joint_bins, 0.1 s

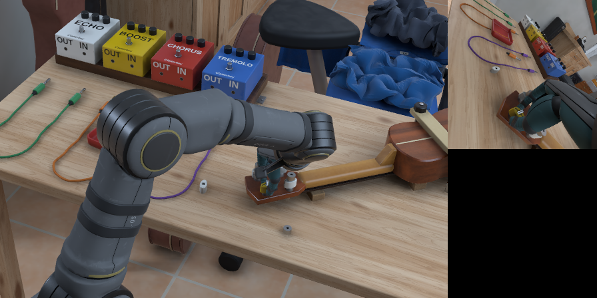R joints 2 16 -13 103 47 59 -97, 485 4 61, 0 0 -100, 52 85 0, 5, tips 13 26 104, 13 52 106, 6 36 62. Torso joints 404. Base. Camera -300 -484 878, 62 47 -63, 63 -77 5

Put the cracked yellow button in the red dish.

128 128 128 128 128 128 128 1 128 129 128 128 129 128 128 128 128 128 128 128 128
